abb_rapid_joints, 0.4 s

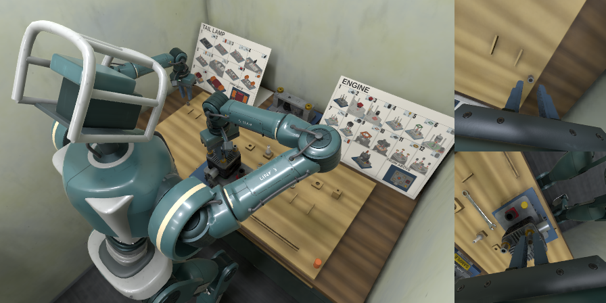R joints 107 27 -96 124 -76 83 -157, 314 -51 219, 0 1 -100, -96 29 0, 12. L joints 76 49 -84 60 -96 82 -154, 557 411 72, 0 0 -100, -26 97 0, 28. Torso joints 359. Base. Camera -92 -494 947, 45 46 -77, 66 -75 -7
T_ROB_R: MoveAbsJ [107.2,27.0,-95.7,124.0,-76.0,82.8,-157.5], vmax, fine, tool0;
T_ROB_R: g_MoveTo 11.9;
T_ROB_L: MoveAbsJ [76.4,48.9,-84.2,60.3,-95.5,81.9,-153.7], vmax, fine, tool0;
T_ROB_L: g_MoveTo 27.5;
Set_torso [359.4];
Set_base [0.0,0.0,0.0];

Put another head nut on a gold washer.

T_ROB_R: MoveAbsJ [105.8,27.0,-97.0,124.5,-78.2,81.8,-156.8], vmax, fine, tool0;
T_ROB_R: g_MoveTo 0.3;
Set_base [0.1,-0.1,0.0];
